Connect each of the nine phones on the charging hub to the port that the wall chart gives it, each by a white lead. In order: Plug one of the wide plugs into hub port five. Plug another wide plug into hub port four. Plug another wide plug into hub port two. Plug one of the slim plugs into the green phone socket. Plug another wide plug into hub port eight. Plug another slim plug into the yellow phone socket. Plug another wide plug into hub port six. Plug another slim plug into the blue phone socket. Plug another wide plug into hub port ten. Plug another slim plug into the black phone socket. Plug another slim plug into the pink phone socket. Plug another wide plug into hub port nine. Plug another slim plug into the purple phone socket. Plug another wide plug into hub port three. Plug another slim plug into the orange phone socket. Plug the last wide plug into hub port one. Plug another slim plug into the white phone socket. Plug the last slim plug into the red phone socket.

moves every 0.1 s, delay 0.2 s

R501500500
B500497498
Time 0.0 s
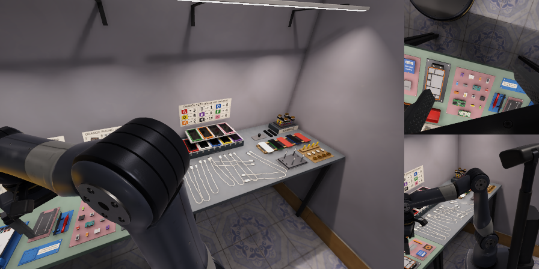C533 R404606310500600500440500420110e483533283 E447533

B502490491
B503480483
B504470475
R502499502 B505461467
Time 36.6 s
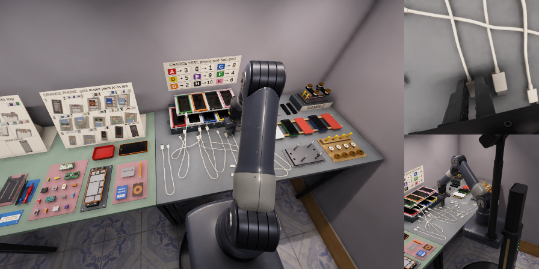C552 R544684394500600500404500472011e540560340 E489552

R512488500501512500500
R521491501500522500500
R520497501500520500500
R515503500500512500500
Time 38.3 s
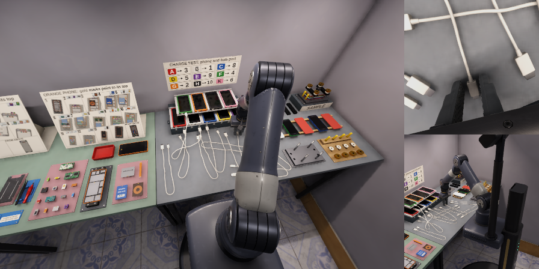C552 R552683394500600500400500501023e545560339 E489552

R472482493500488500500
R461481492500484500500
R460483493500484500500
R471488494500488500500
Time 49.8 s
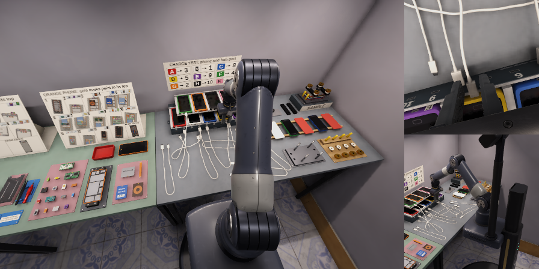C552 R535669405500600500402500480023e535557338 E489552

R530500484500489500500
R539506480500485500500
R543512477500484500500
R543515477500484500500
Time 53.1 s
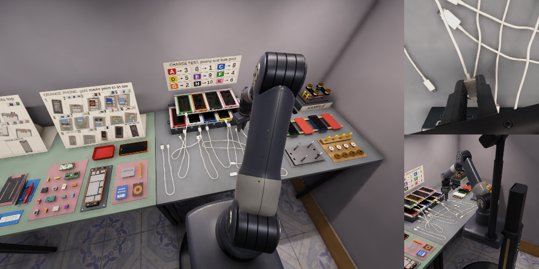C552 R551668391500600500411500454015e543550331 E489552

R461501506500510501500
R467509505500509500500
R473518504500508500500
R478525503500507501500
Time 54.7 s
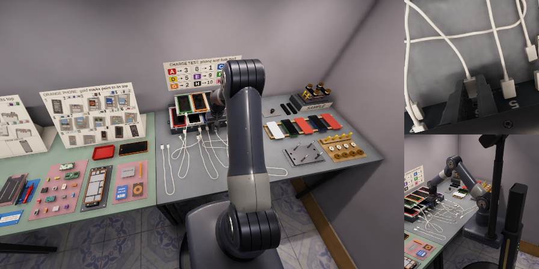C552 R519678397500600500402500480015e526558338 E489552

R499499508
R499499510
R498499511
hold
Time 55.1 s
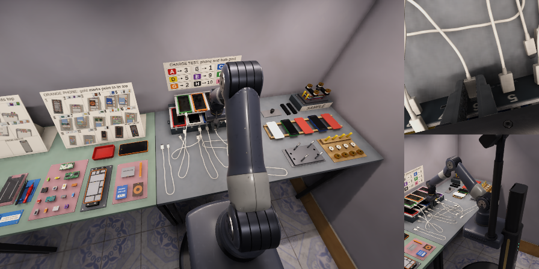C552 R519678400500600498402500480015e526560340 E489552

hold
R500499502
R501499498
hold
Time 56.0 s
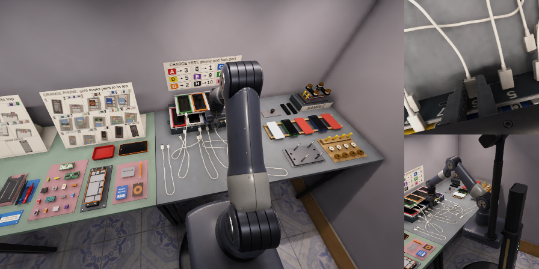C552 R519678400500600500402500480015e526560339 E489552

hold
hold
R502492499
R506479499500501500500
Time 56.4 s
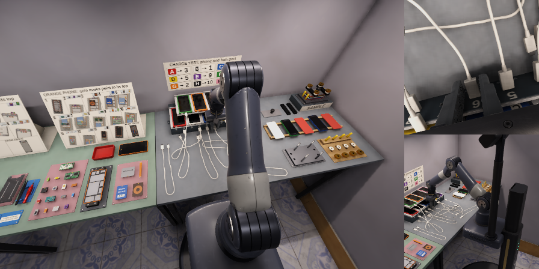C552 R519678400500600500402500480023e526560340 E489552

R515471499500502500500
R526469500500504500500
R535477500500505500500
R542488500500504500500
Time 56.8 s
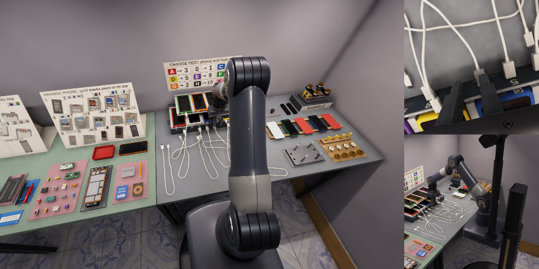C552 R523669400500600500402500482023e528556336 E489552

R544500500500504500500
R541509500500505500500
R533516499500504500500
R524520500500502500500
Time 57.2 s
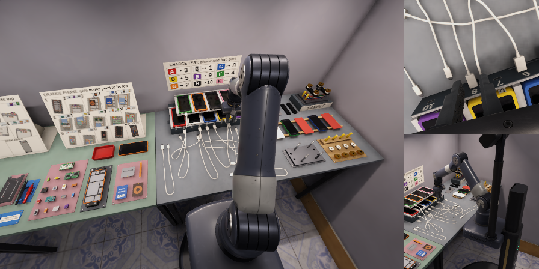C552 R541665401500600500401500489023e537553334 E489552

R515517500500501500500
R507508499
hold
hold
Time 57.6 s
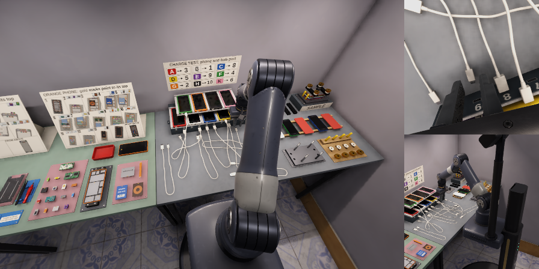C552 R551673401499600500400499492023e543558338 E489552

hold
R501516499500500500495
R502530500
R502527500
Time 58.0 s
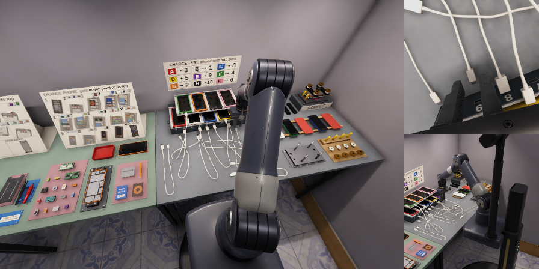C552 R551673401500600500400500492023e543558338 E489552

R501515499
R500506499
hold
hold
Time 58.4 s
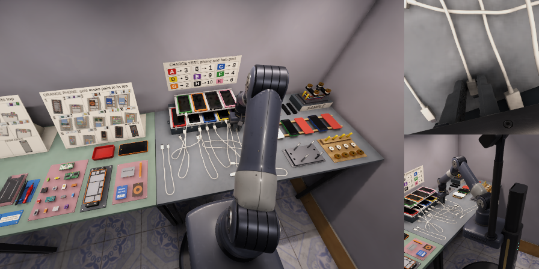C552 R551684401500600500400500492018e544564342 E489552

R500500499500500500482
hold
hold
hold
R499497499
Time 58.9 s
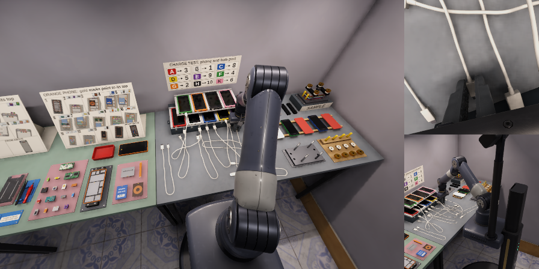C552 R551684401500600500400500492012e544564342 E489552

R499491499
R500480499
R501468499
R500463499500499500500
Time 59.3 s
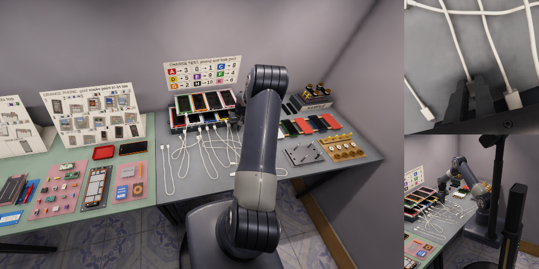C552 R551681401500600500400500492011e544562340 E489552

R497466499
R490474498500498500500
R481484497500497500500
R469492496500497500500
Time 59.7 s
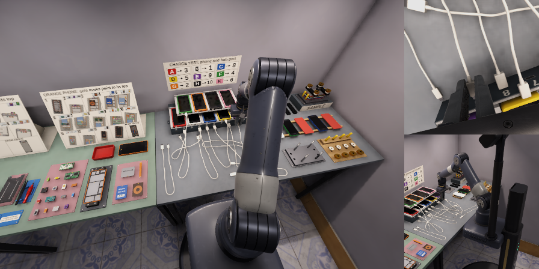C552 R550667401500600500400500491011e542554335 E489552

R459497495500497500500
R452499494500496500500
R450499494500495500500
R453500494500496500500
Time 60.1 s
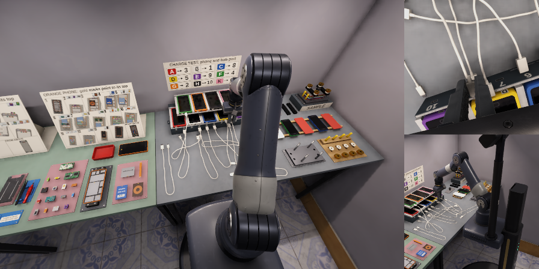C552 R535664399500600500401500486011e533552333 E489552

R461502495500497501500
R472507496500498501500
R483514497
R492514498
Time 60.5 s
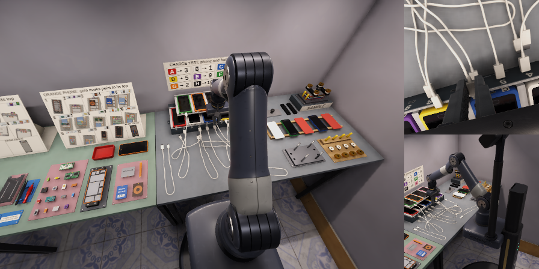C552 R518664397500600500402500481011e526551332 E489552

R498507499
R500501499
hold
hold
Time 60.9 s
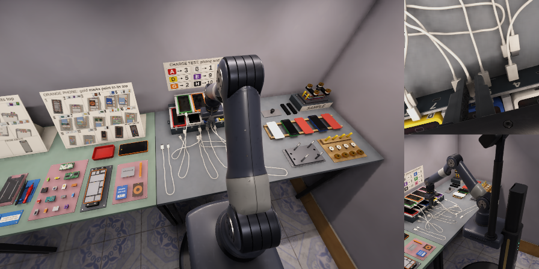C552 R513669397500600500402500480011e523554334 E489552

R502499503
R504499506
R503500505
R501500505
R499499506
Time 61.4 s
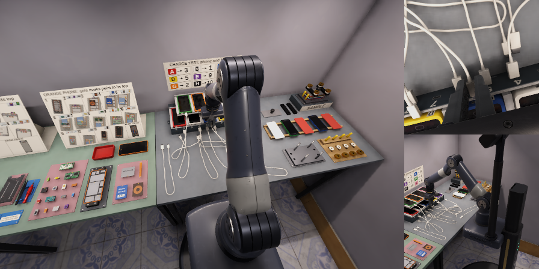C552 R513669398500600500402500480011e524555335 E489552

R499500507
R499500509
R498500510
hold
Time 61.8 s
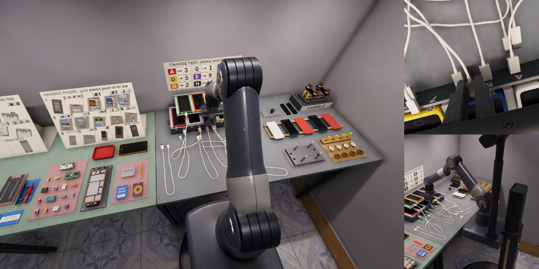C552 R513669401500600499402500480011e523557337 E489552

R499500507
hold
hold
R500500503
R500500499
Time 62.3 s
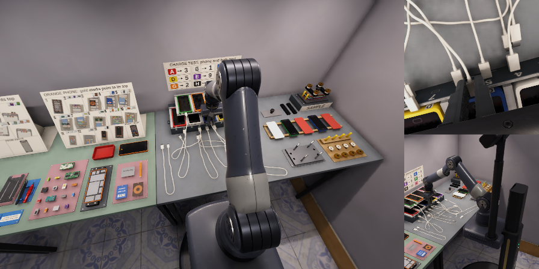C552 R513669401500600498402500480011e523557338 E489552

R501500498
hold
hold
R500500498500500500512
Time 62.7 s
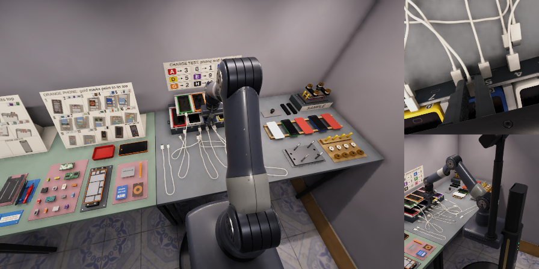C552 R513669401500600500402500480011e523556336 E489552

hold
hold
R501498500
R505493498
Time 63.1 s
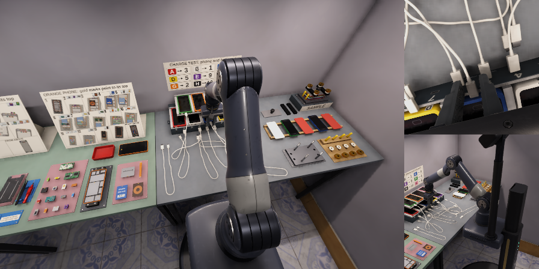C552 R513670400500600500402500480023e523556336 E489552

R511485493500502500500
R518483489500511500500
R523489486500524500500
R526496485500533500500
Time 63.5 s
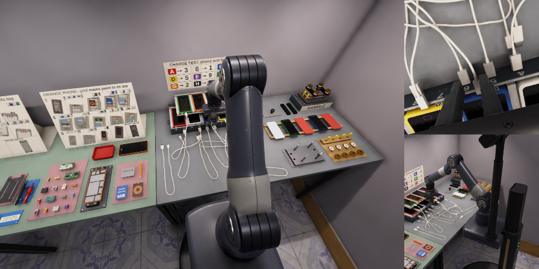C552 R517665398500600500401500487023e526552333 E489552

R527500484500536500500
R526501484500536500500
R526501483500535500500
R527502484500535499500
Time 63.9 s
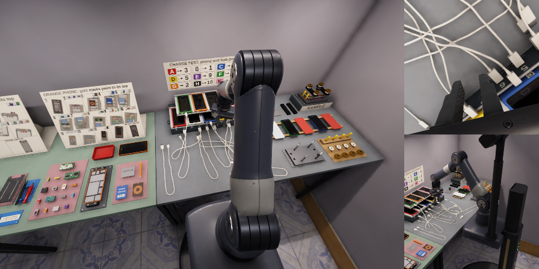C552 R527664393500600500405499532023e530549330 E489552

R527503484499535499500
R526505484500536500500
R525506484500536500500
R526507485500536500500
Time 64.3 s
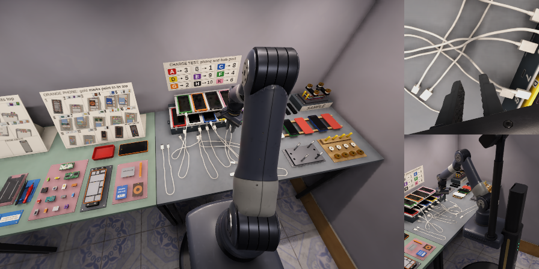C552 R541666385500600500441500581023e537546326 E489552

R526508485500535500500
R526508485500536499500
R525508485500536499500
R524508485500531500500
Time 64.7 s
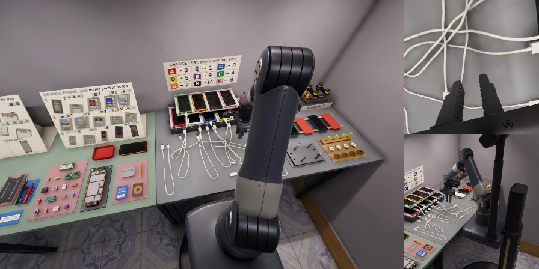C552 R551669379499600500486500599023e542545325 E489552

R523507486500522500500
R517505489500513500500
R508502495
hold
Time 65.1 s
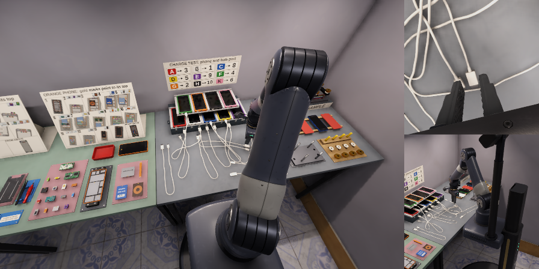C552 R561672374500600500527500596023e548546324 E489552

hold
hold
R495507501
R490515502500499500500
R488519502500498500500
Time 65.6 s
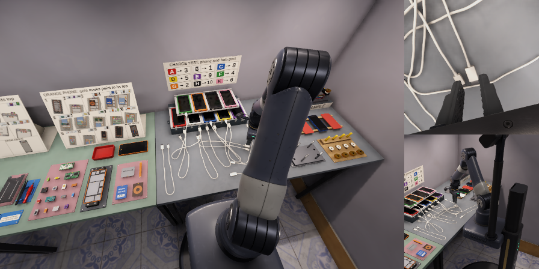C552 R562673373500600500529500596023e549546324 E489552

R489518502
R493515501
R499511500
R505506498
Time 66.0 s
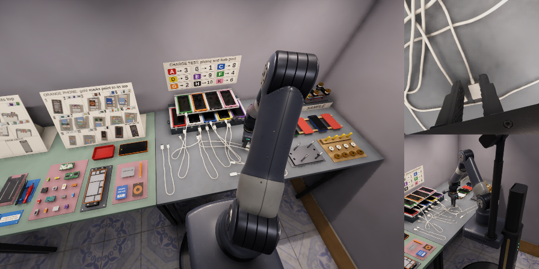C552 R557680374500600500527500596023e548550329 E489552

R509501497
R510499496
R510499496
R506500498
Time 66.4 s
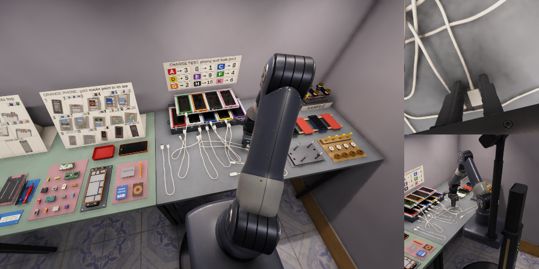C552 R559684374500600500527500596023e550552331 E489552

R503501499
hold
hold
R500500499
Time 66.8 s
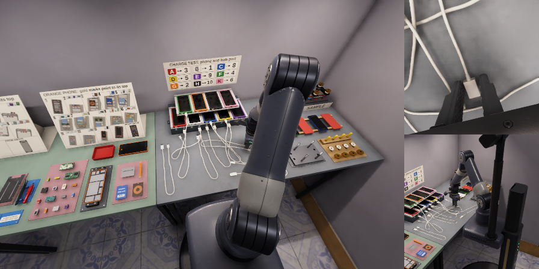C552 R561684373499600500527500596023e551552331 E489552

R500500499499500500477
hold
hold
hold
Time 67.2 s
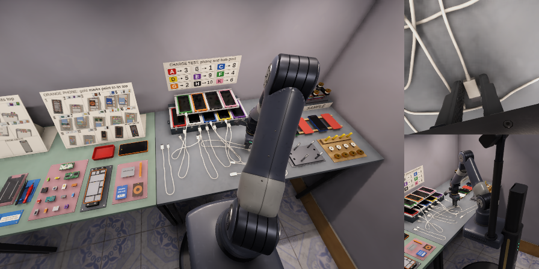C552 R562684373500600500527500596020e551552331 E489552

R500497499
R500492499
R500480500
R500466499
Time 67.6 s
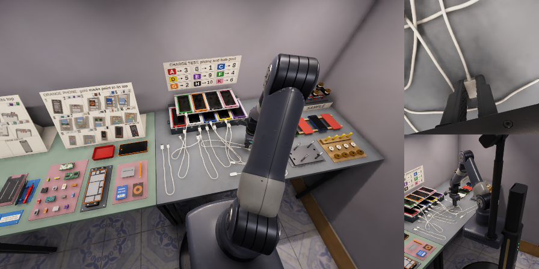C552 R561684373500600499527501596015e551552331 E489552

R500458499501496500500
R500457499500489500500
R500462502500479500500
R501470508500469500500
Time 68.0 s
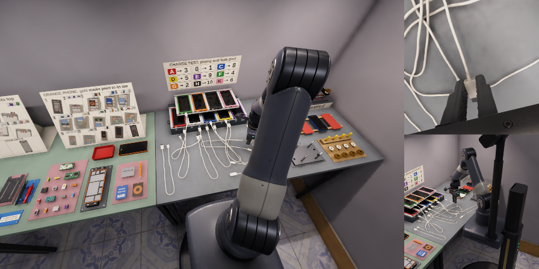C552 R561668373500600500522500598015e548542320 E489552

R501480516500464500500
R501490523500462500500
R501497527500461500500
R501500528500461500500
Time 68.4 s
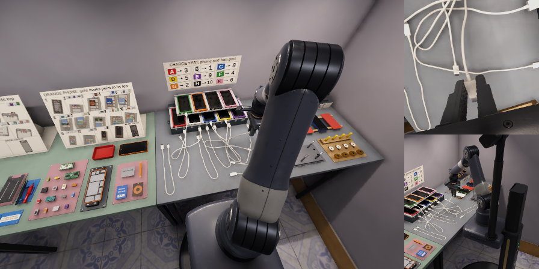C552 R562656378500600500475500597015e546541318 E489552

R501500528500461500500
R501500528500461501500
R502500528501461501500
R502500528501461500500
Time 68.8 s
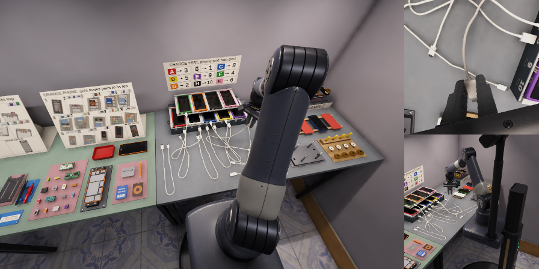C552 R562656389500600500430500571015e547545324 E489552

R501504526501461500500
R501513521500461500500
R501524513500467500500
R500533505501476500500
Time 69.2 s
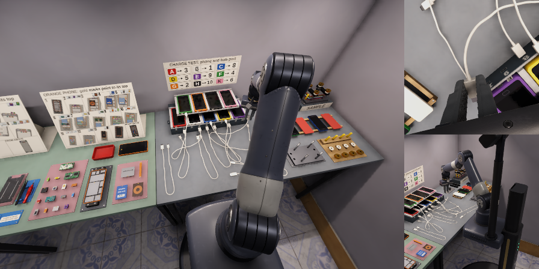C552 R563658403500600500401500511015e548555334 E489552

R500537500501486500500
R500535498
R500526499
R500512499
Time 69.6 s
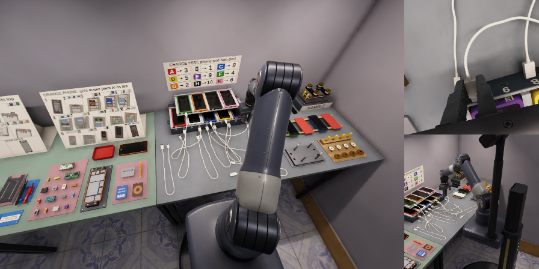C552 R563671405500600500402500481015e549561339 E489552

hold
hold
hold
R500499501500499500500
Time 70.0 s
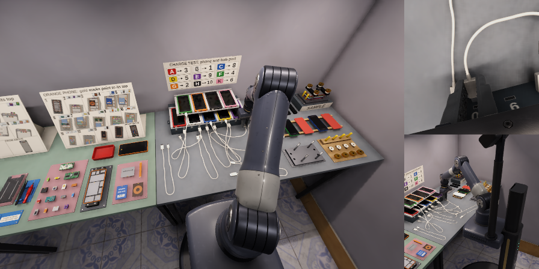C552 R563678405500600500402500481015e549564341 E489552

R499498503
R499499504
R499499505
R499499507
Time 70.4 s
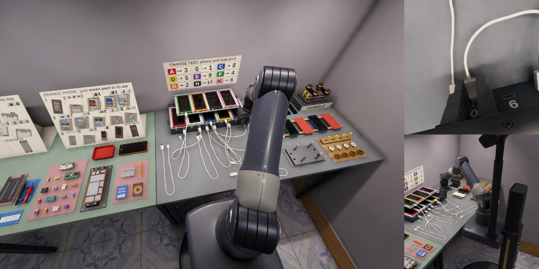C552 R562678406500600500402500480015e549565342 E489552

R498499509
R498500509
R498500510
R498500510
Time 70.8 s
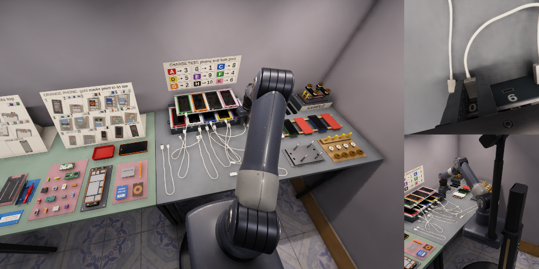C552 R562678409500600498402500480015e549567344 E489552

hold
hold
R500500502
R500500498
R500499497
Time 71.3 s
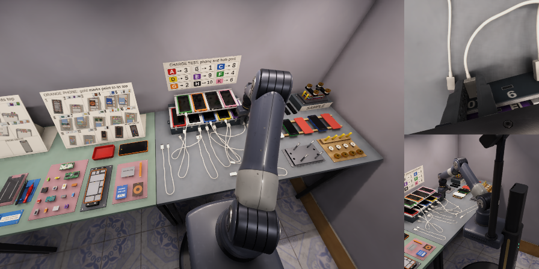C552 R562678410500600498402500480015e549568344 E489552

hold
R500499498
hold
R500499498500500500510
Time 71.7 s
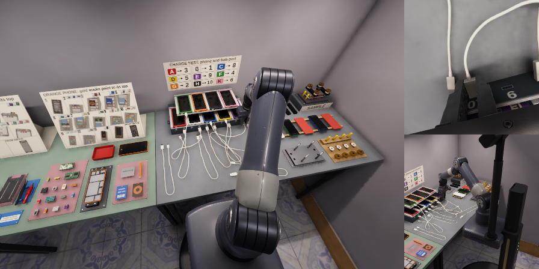C552 R562678409500600500402500480015e549567343 E489552

R500499498500500500508
hold
hold
R500498498
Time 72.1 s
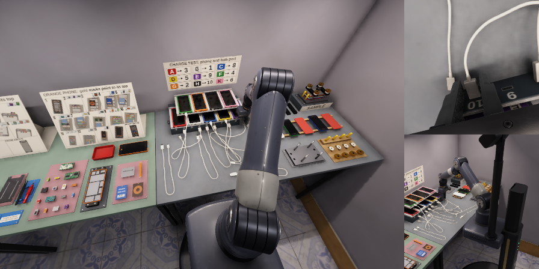C552 R562678409500600500402500480023e549567343 E489552

R501491494500502500500
R502484489500506500500
R504486482500517500500
R505493477500528500500
